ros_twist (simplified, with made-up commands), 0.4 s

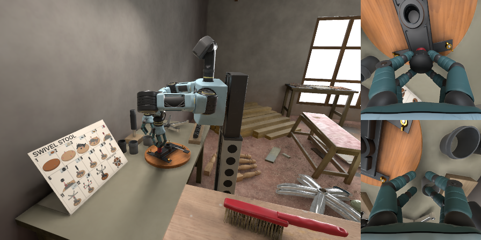R 452 -119 140, 0 0 -100, 100 -5 0, 16, tips 19 -17 131, 19 16 131, -19 17 131, -19 -16 131. L 346 38 129, 0 -1 -100, -72 69 0, 24, tips 21 19 130, 19 -21 131, -19 -13 129, -19 15 129. Base. Camera 139 1064 670, 6 -94 -34, -100 -8 2

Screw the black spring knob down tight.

right_twist: {linear: {x: 0.029, y: -0.021, z: 0.080}, angular: {x: 0.00, y: 0.00, z: -0.09}}
right_gripper: {position: 0.023}
right_thumb: {thumb_x: -0.001, thumb_y: -0.009, thumb_z: 0.002}
right_index: {index_x: 0.000, index_y: 0.008, index_z: 0.000}
right_middle: {middle_x: 0.000, middle_y: 0.003, middle_z: -0.002}
right_ring: {ring_x: 0.000, ring_y: -0.007, ring_z: -0.001}
left_twist: {linear: {x: 0.000, y: 0.000, z: 0.022}, angular: {x: 0.00, y: 0.00, z: 0.00}}
left_gripper: {position: 0.031}
left_thumb: {thumb_x: 0.005, thumb_y: 0.086, thumb_z: 0.040}
left_index: {index_x: -0.005, index_y: -0.123, index_z: 0.080}
left_middle: {middle_x: -0.005, middle_y: -0.099, middle_z: 0.063}
left_ring: {ring_x: -0.005, ring_y: 0.105, ring_z: 0.063}
cmd_vel: {linear: {x: 0.000, y: 0.000}, angular: {z: 0.000}}
